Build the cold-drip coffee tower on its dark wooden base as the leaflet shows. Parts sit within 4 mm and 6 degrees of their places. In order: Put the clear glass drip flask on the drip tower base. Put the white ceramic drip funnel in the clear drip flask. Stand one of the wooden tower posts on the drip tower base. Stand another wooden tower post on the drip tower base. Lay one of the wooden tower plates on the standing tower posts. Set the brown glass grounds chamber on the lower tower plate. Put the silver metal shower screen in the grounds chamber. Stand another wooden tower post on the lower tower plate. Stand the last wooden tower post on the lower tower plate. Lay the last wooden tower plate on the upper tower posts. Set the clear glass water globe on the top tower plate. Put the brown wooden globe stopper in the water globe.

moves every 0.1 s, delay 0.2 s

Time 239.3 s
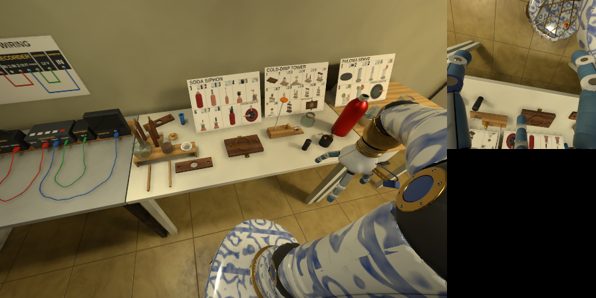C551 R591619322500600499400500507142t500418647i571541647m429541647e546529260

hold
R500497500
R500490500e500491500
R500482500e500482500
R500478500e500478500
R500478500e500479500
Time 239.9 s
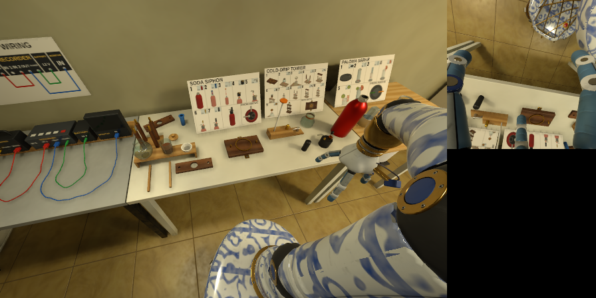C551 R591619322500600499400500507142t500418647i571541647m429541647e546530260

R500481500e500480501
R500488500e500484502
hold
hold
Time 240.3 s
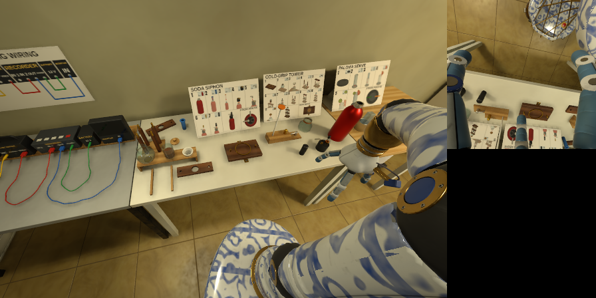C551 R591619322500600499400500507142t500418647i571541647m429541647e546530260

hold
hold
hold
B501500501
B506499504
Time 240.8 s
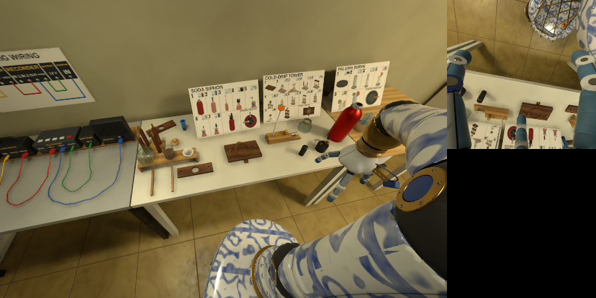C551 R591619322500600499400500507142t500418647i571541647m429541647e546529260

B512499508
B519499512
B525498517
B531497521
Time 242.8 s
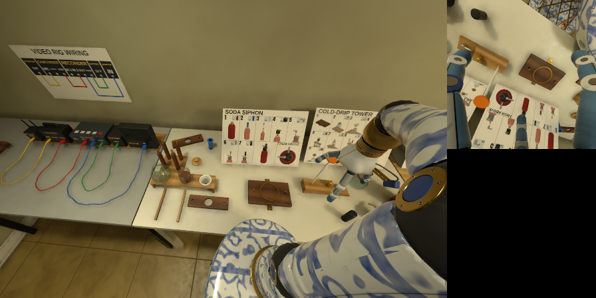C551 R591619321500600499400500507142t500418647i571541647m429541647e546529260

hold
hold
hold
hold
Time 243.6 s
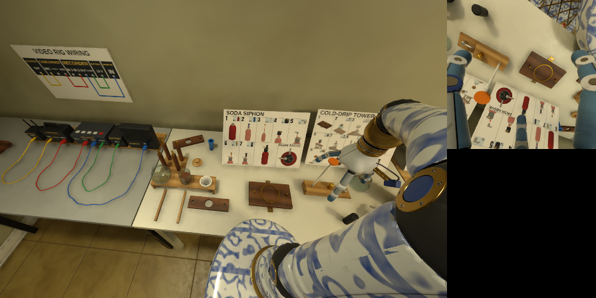C551 R591618322500600499400500508142t500419647i570541647m430541647e546529260

R535518531500505500500t500509500i491495500m509495500
R536521529500504499500t500506500i491495500m509495500
R536522526501505499500t500504500i491494500m509494500
R537523525501505499500t500505500i491495500m509495500
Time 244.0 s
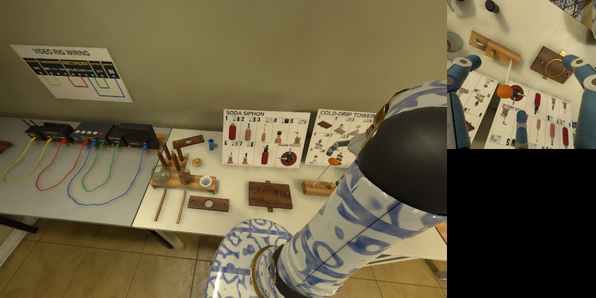C551 R602619332499600499401499514120t500432647i559534647m441534647e547531279

R539524524501505499500t500507500i491495500m509495500
R540524523501505499500t500508500i491495500m509495500
R540523520501505499500t500508500i491494500m509494500
R542523517502505499500t500508500i496498500m504498500
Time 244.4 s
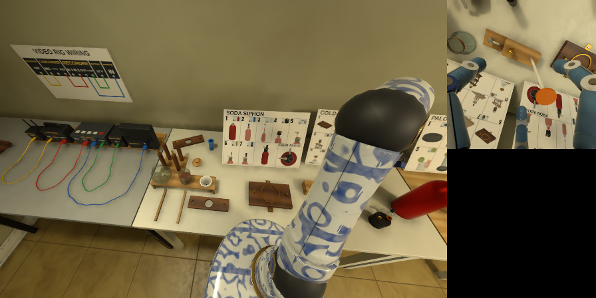C551 R619629344499600499402500521098t500439647i548528647m452528647e555541300

R543523514502505499500t500508500i496497500m504498500
R544523510501505499500t500508500i497498500m503498500
R545523507501504499500t500500499i498499499m502499499e535536514
R546523504501504499500t500506499i489494498m511494498
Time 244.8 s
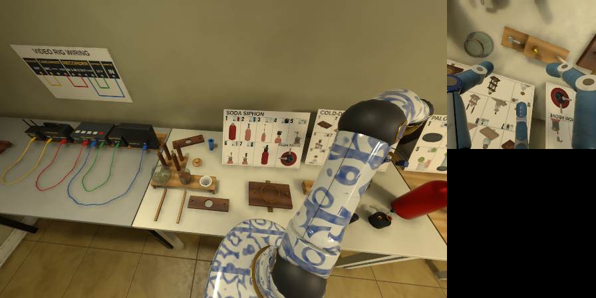C551 R637639352499600499404499528080t500449647i541524647m459524647e569554313

R546523502501505499500t500502500i499500500m501500500
R543525502502505499500t500505500i495497500m505497500
R534531502502504499500t500501501i504502501m496502501
R525534501501503499500t500501500
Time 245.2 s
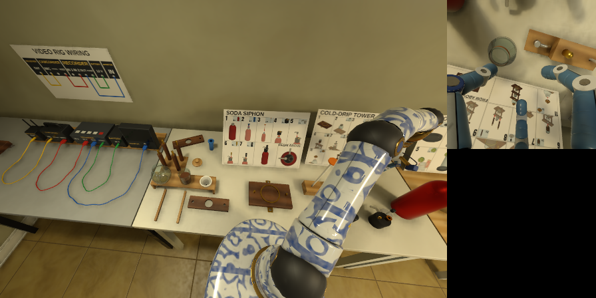C551 R656650355499600499406500534066t500455646i534520646m466520646e586572317

R514530501501502499500i504502500
R506522500
R502511500
hold
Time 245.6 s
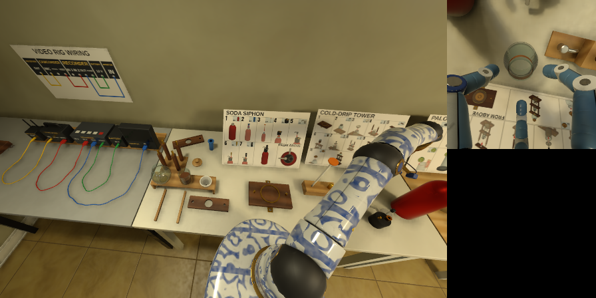C551 R667663356499600500408499538070t500456647i537521647m463521647e597588316

hold
hold
hold
R500510499
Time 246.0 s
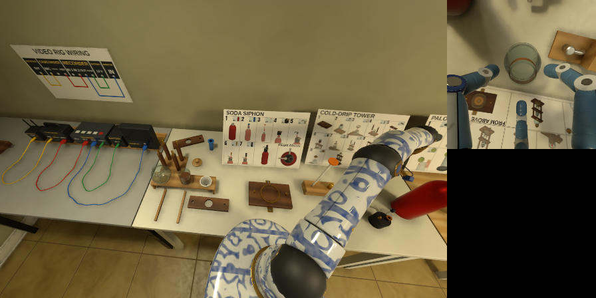C551 R668666356500600500408500539071t500457647i538522647m463522647e598589316

R499520498500501500500
R499522498
R499518499
R500511500
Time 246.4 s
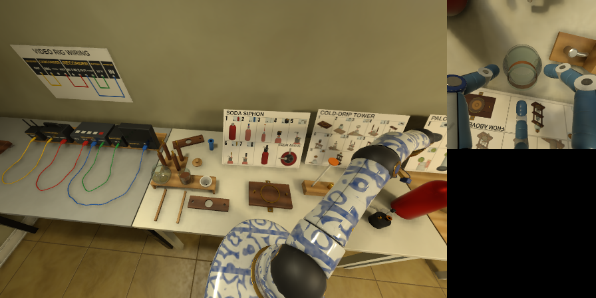C551 R668671355500600500408500539071t500456647i538522647m463522647e598590317

hold
hold
hold
hold
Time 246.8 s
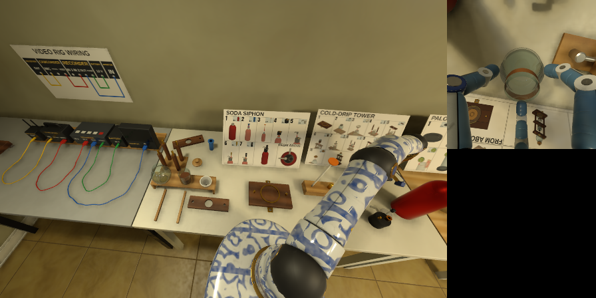C551 R668676355500600500408500539071t500456647i538522647m463522647e598592317

Rt500503500i498499500m503498500
Rt500505500i496498500m505497500
Rt500505500i496498500
Rt500505500i496498500m505497500
Rt500505500i496498500m505497500
Rt500505500i496497500m505497500
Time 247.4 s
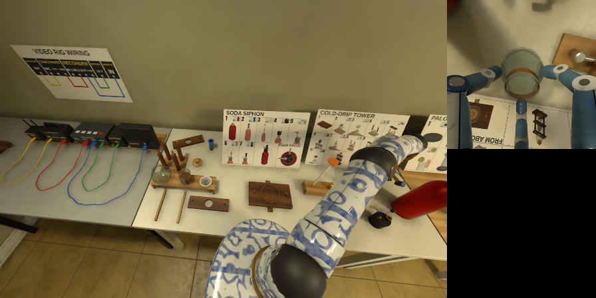C551 R668676355500600500408500539062t500461647i535520647m467519647e598592317

Rt500505500i496497500m505497500
Rt500505500i496497500m505497500
Rt500505500i495498500m505497500
Rt500505500i495498500m501500500
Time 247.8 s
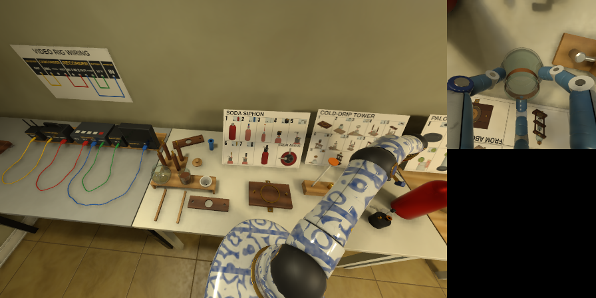C551 R668676355500600500408500539050t500467647i530517647m472516647e598592317

Rt500501500i495498500
Rt500506498i492495497m510494496
Rt500513495i485491493m519489492
Rt500518492i478487489m525485487
Rm523486489
Rt500517493
hold
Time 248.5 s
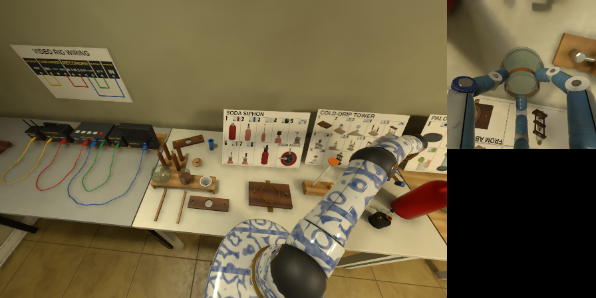C551 R668676355500600500408500539042t500471646i527515646m475514647e598592317

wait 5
R499488500
R498475499500502500500
R495463495500506500500e491479502
R491456491500509500500e484470502
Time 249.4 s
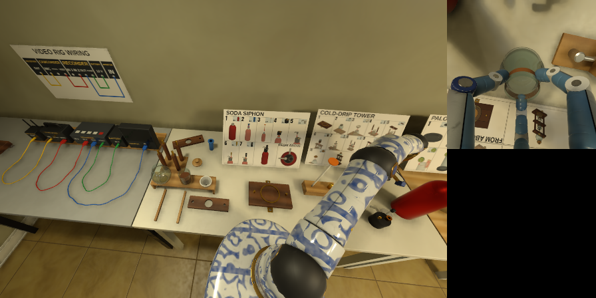C551 R667674355500600500408500539042t500472646i527515646m475514646e598591317

R481458484499512500500e476458499
R472465476499514501500
R465478470500515501500
R461489467500515501500
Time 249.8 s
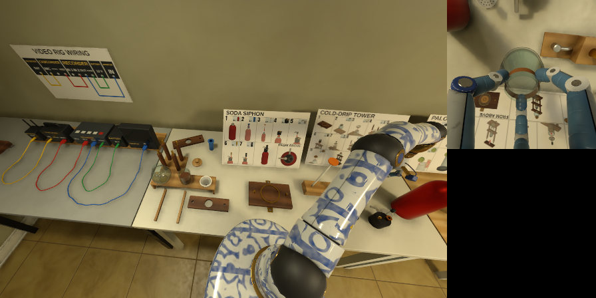C551 R663657351501600500414500551042t500472646i527515646m475514646e590577317

R459497466499514501500
R458501467499514501500e466470491
R456503469499514501500
R454504471499514501500
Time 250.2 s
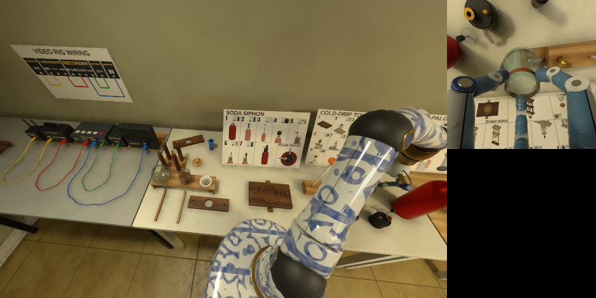C551 R647651337500600501428499569042t500472646i527515646m475514646e575557312

R452504475499515501500
R450503480499516501500
R448503485499516501500e467482485
R447504490499516501500e467485486
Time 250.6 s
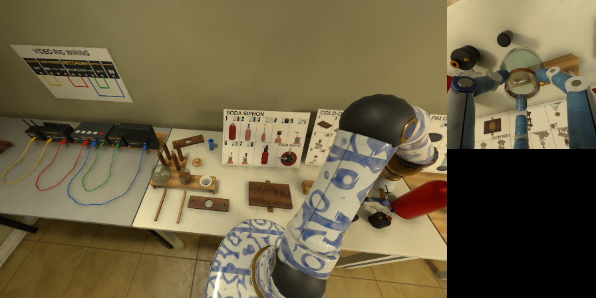C551 R628652324501600501445499583042t500472646i527515646m475514646e561545305

R447504498499516501500e468488485
R447504504499516501500
R448503511499515501500
R449503517500514501500
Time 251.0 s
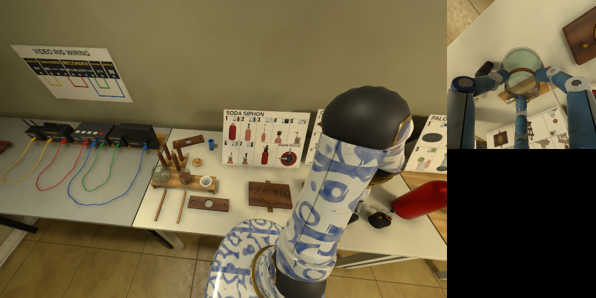C551 R605654319501600501467499594042t500472646i526515646m475514646e546538297

R451503522500513501500
R452503524500513502500i478489490m523487489e473502501
R453502526500513502500
R454502526500513501500
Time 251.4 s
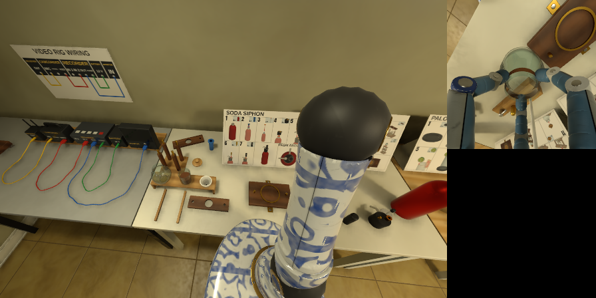C551 R582655325501600500488500599042t500472646i526515646m475514646e535535292

R455504525500513501500
R458507523501512501500
R472513516501507501500
R487516508500503501500e490511514
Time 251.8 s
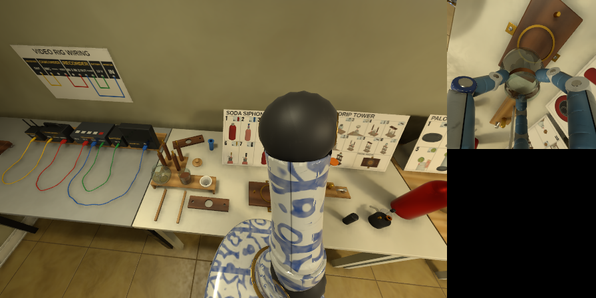C551 R562657336501600500509500600042t500472646i526515646m475514646e522538293

R497511503e495507510
hold
R500500499501500500500
hold
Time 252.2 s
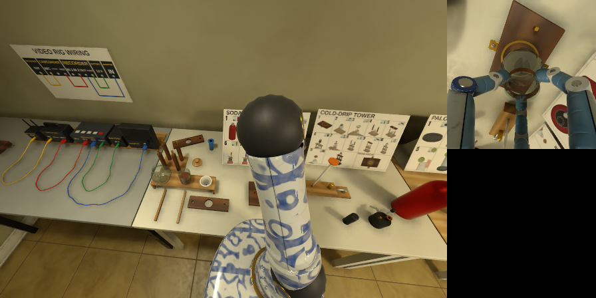C551 R554662340500600499516501599042t500472646i526515646m475514646e516541297

hold
R501503498
R501507496
R500508498
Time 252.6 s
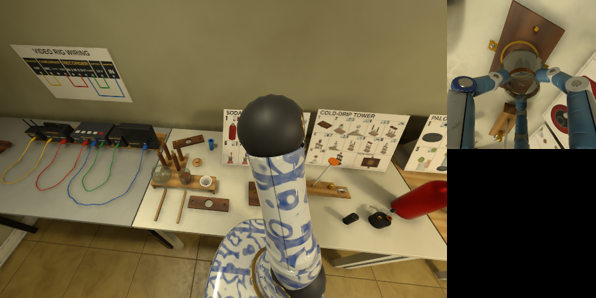C551 R554663340500600500516500599042t500472646i526515646m475514646e516541297

R500507499i479488490m524488489
R500508500
R500509500
R500510500
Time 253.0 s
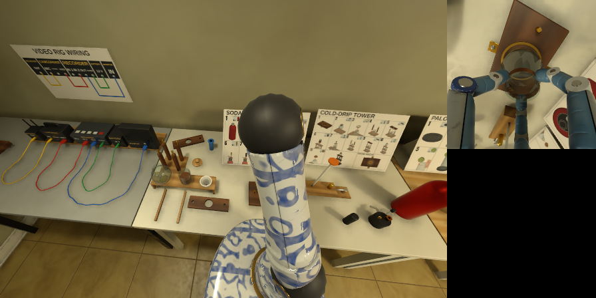C551 R554666339500600500516500599042t500472646i526515646m475514646e517542299

R500509500
R501505499
hold
R500501500
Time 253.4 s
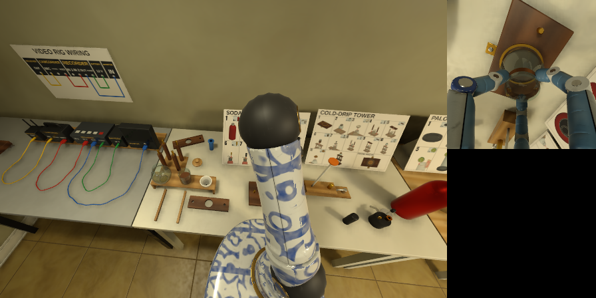C551 R554670339500600500516500599042t500472646i527515646m475515646e517544303

R500501500
Rt500512496i482491493m517490493
Rt500504499i494497498m506496498
R500500500t500499500i501500500m500501500
Rt500499500i501501500m499501500
R500499500t500498500i501501500m499501500
Rt500498500i501501500m498501500
R500497500t500494500i505503500m494503500
R500487500t500489500i509505500m489505500
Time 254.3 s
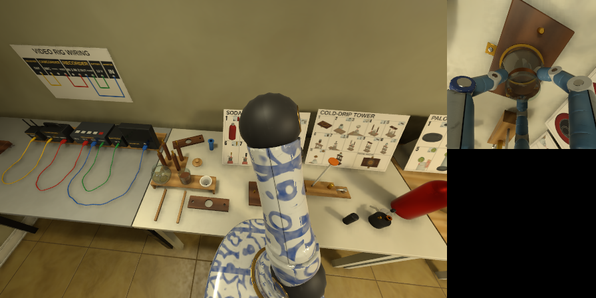C551 R554670339500600500516500599047t500470646i529516646m474517647e518544303

R497477501t500486500i511507500m487506500
R484475502500502500500i507505500
R469479504500503500500t500494500e482494475
R455488506499504500500
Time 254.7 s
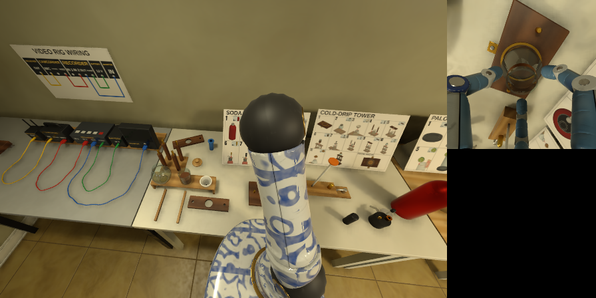C551 R553665339500600501516499599067t500459646i537521647m464521647e517541298

R448496508499505500500i501500500
R446499508500505500500
R445500507500505501500e474508487
R445500508500505501500e473510489
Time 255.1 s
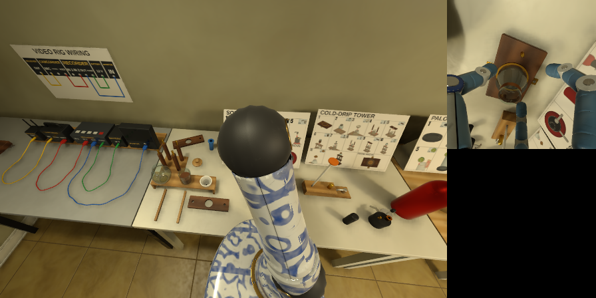C551 R536659341501600500522500597077t500453646i540524646m459523647e508541288

R445500508500505501500e475511490
R446499508500505501500e476512490
R446499508500505501500e476513491
R445500508500505501500e477514492
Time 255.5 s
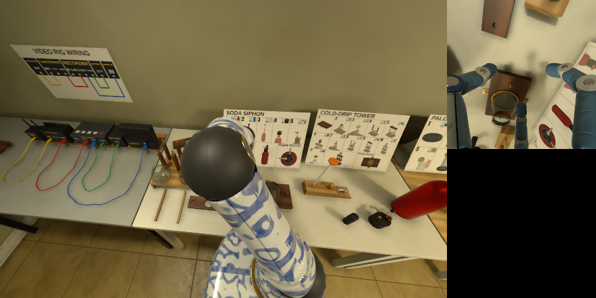C551 R512659344501600500530500595077t500453646i540523646m459523647e496545283

R447503507500505501500e478516495
R453512507501504501500e478520499
R462522506501504501500
R477525504
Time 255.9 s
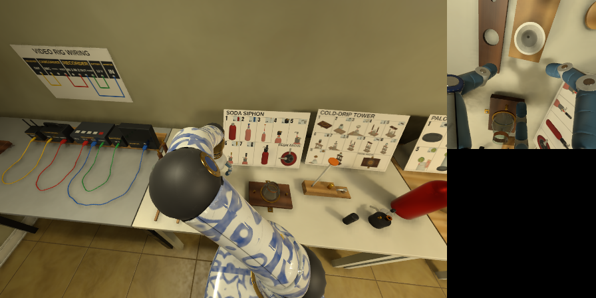C551 R488659347501600500538500593077t500453646i540523646m459523647e485552279

R491522502500501501500
R498513500
R500504500
hold
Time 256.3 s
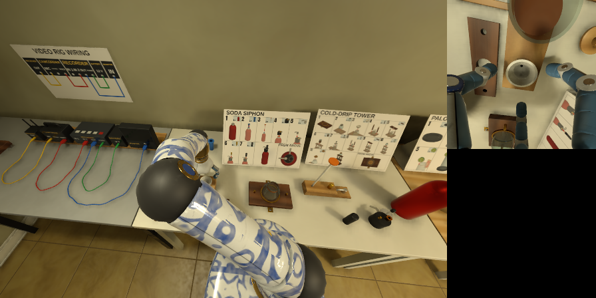C551 R477669349501600500541500591077t500453646i540523646m459523647e478560281

hold
R502507501
R502515501
R502517500
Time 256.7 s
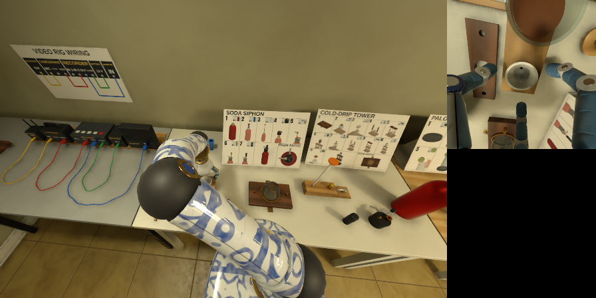C551 R476670349500600500541500591077t500453646i540523646m459523647e478560282

R501513500
R501507500
hold
R500500500
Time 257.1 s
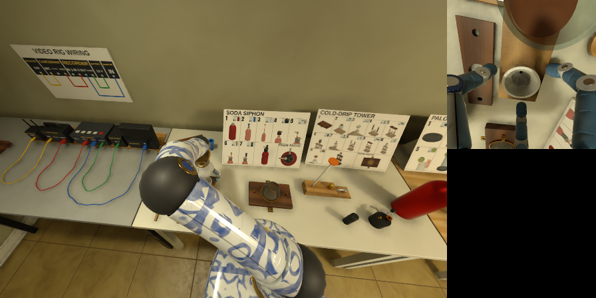C551 R477676349500600500541500591077t500453646i540523646m459523647e477563285

hold
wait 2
Rt500505500i496498500m504498500
hold
Rt500505500i496497500m504498500
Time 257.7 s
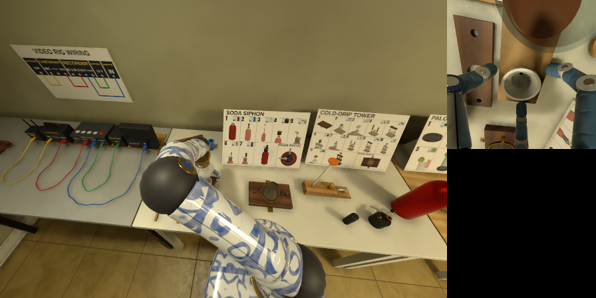C551 R477677349500600500541500591077t500453646i540523646m459523647e477564285

Rt500504500i496497500m504498500
Rt500504500i496497500m505497500
Rt500504500i496498500
Rt500504500i496498500m505497500
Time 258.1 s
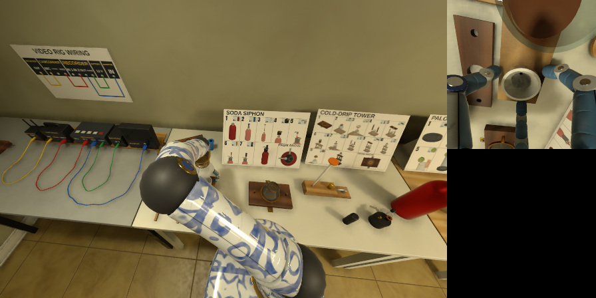C551 R477677349500600500541500591066t500460646i536520647m464521647e477563285

Rt500504500i496498500m505497500
Rt500504500i496498500m505497500
Rt500504500i496498500m505497500
Rt500499500i496498500m501500500
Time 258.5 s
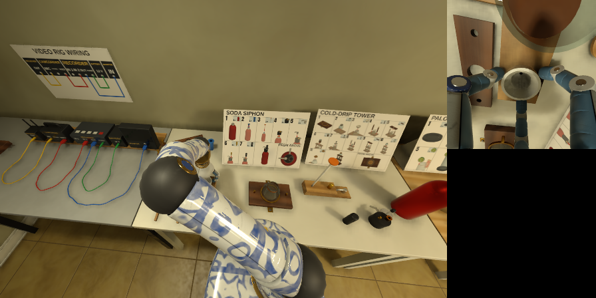C551 R477677349500600500541500591054t500465646i530517647m469518647e477563285

Rt500503499i496498499m505497498
Rt500510497i488493496m514492495
Rt500517495i481489492m521488491
Rt500518494i478488490m523487490
Ri479488491
hold
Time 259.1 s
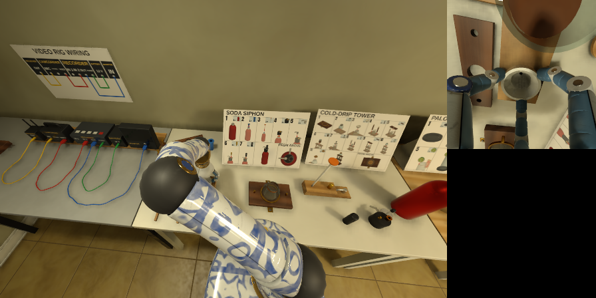C551 R477677349500600500541500591050t500466646i528516646m471517646e477564285

Rm522487491
hold
R500495500
R500486500e502494494
R501479500e504491491
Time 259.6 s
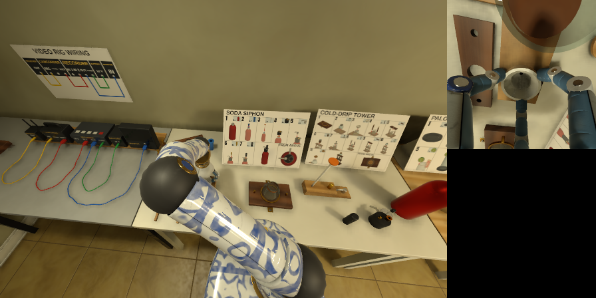C551 R477677349500600500541500591050t500467646i528516646m471517646e477564285

R502476499e506489491
R511476498500499500500e510485492
R527478496500498500500e516481495
R540482494500496500500e520479498
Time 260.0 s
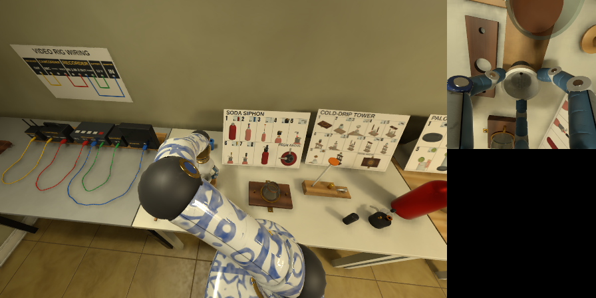C551 R478668349500600500541500591050t500467646i528516646m471517646e479560282

R547487493499495500500e522480501
R549489493499495499500
R550490493500495499500
R550490492500495499500
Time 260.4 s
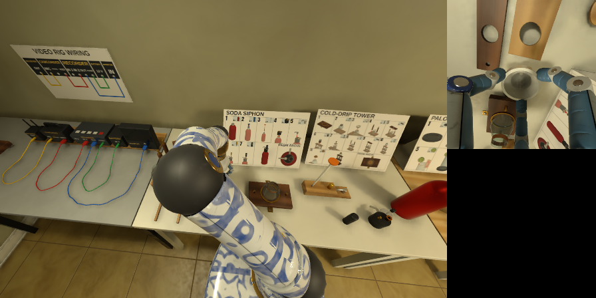C551 R496660347499600500535500594050t500467646i528516646m471517646e488551281

R551491492500496499500e524486504
R551491492499495499500e523488504
R550490493499495499500e524489504
R550490493500495499500e525490503
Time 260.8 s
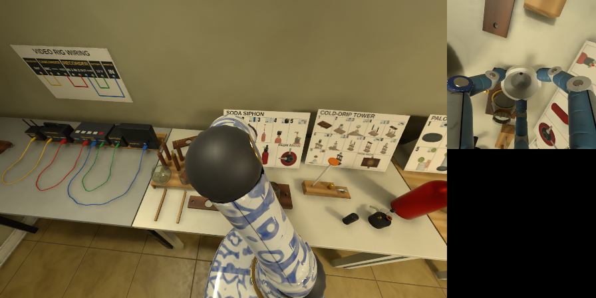C551 R518656344499600501528500596050t500467646i528516646m471517646e499543282

R551490493500495499500e524491504
R550492492500495499500e523493505
R548494493500496499500
R538501495499497499500
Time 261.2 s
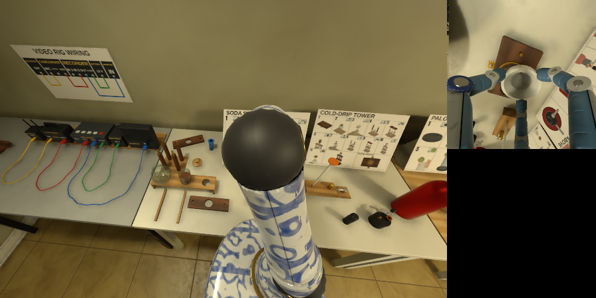C551 R540652341499600501521500598050t500467646i528516646m471517646e511538284

R522510497499498499500
R509512499
R503507500
hold
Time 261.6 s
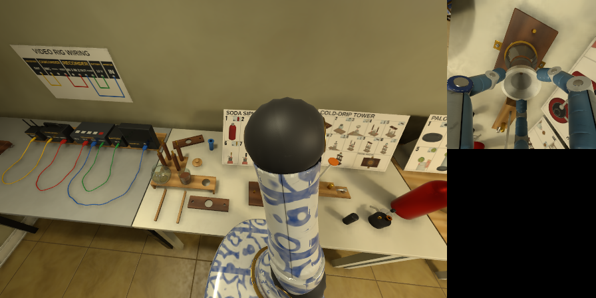C551 R553654339499600500517500599050t500467646i528516646m471517646e518537288

hold
hold
R500505500
R500510501
R500510502
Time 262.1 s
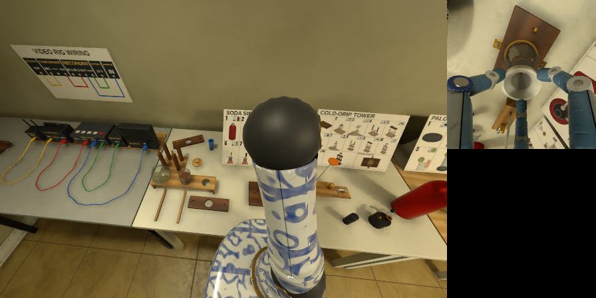C551 R553655339500600500517500599050t500467646i528516646m471517646e518538290

R500509501
R500511500
R500512500
R500513500
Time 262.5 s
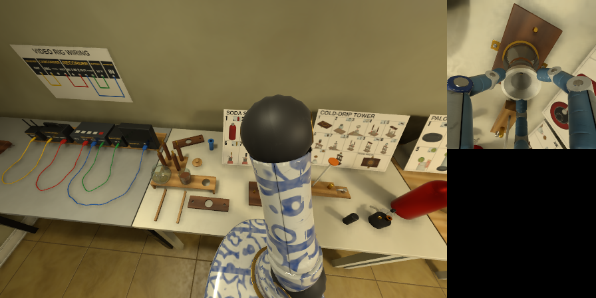C551 R553659339500600500517500599050t500467646i528516646m471517646e517539294

R500512499
R500507499
hold
Rt500517494i480487491m521486491
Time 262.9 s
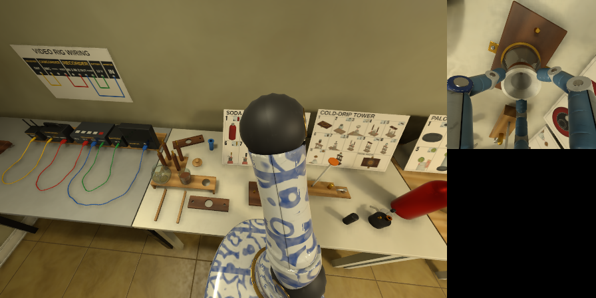C551 R553665339500600500517500599050t500467646i528516646m471517646e517542299

hold
Rt500513496i485490494m516489494
Rt500504499i495497499m506496499
Rt500499500i500501500m500501500
Rt500499500i501501500m499501500
Rt500498500i501501500m499501500
Rt500498500i502501500m498501500
Rt500494500i506503500m495502500
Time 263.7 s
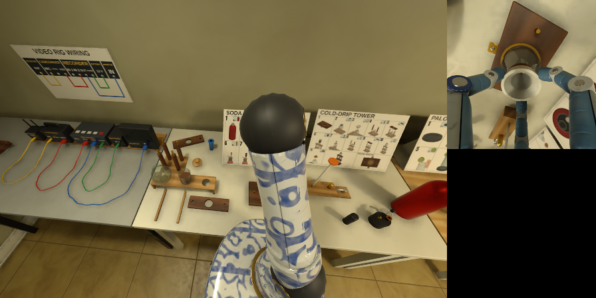C551 R553666339500600500517500599054t500465646i529517646m469518646e518542299

Rt500492500i509505500m492504500
Rt500493500
hold
hold
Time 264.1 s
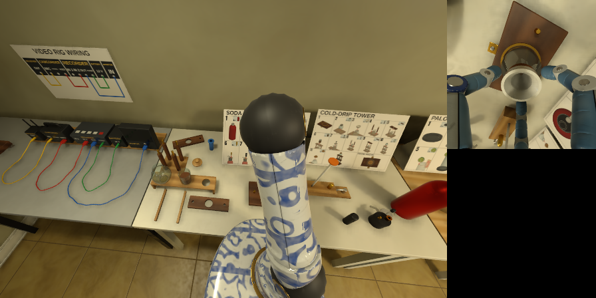C551 R553666339500600500517500599067t500458646i536521646m464521647e518542299

hold
R500498500
R500487500
R496476502e496492481
R480475506500499500500e489493478
